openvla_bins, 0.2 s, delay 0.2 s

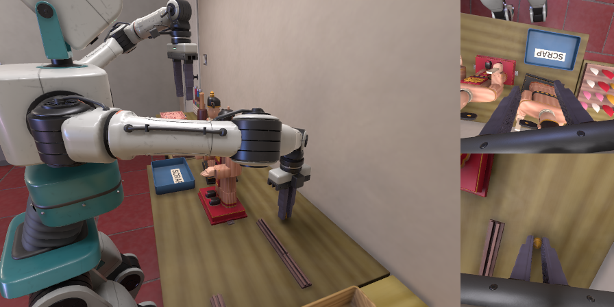R 177 195 780, -1 91 41, 87 -19 45, 15. L -162 -208 853, -1 91 41, -61 -33 72, 62. Base. Camera 518, 1 -91 -41

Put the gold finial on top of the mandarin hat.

120 93 114 128 132 131 0 128 128 128 128 128 128 124 128 128 128
